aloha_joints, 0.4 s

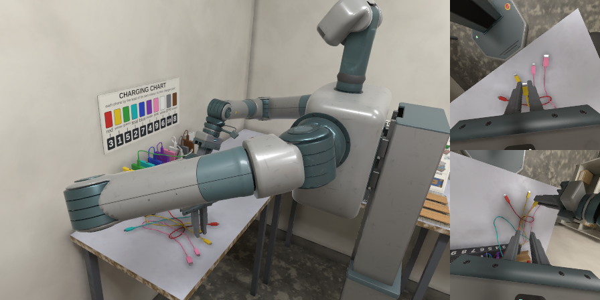R joints 70 31 -76 122 -107 76 -92, 500 13 184, 8 44 -90, -2 90 44, 26. L joints 74 39 -103 133 -116 75 71, 402 120 60, 0 -12 -99, 44 89 -11, 15. Torso joints 766. Base. Camera -48 805 733, 44 -80 -41, -86 -50 6
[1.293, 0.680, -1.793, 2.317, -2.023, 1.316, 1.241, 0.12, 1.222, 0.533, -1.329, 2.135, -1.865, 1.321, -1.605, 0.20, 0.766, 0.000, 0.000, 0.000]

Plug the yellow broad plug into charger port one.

[1.320, 0.895, -1.733, 2.170, -1.732, 0.805, 0.341, 0.00, 1.158, 0.592, -1.278, 2.173, -1.798, 1.219, -1.648, 0.20, 0.765, 0.000, 0.000, 0.000]
